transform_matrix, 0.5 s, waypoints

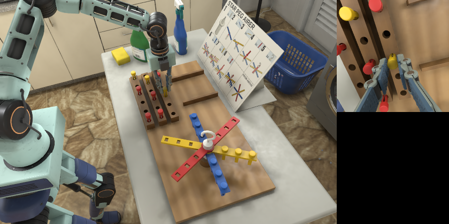R 485 260 98, 0 0 -100, 99 12 0, 19. Base. Camera 419 -509 843, 6 65 -76, 98 -18 -8
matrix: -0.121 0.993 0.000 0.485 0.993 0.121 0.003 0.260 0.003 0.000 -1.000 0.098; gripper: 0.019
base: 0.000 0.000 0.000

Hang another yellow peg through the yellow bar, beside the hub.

matrix: -0.327 0.945 -0.002 0.492 0.945 0.327 0.005 0.203 0.005 0.000 -1.000 0.174; gripper: 0.000
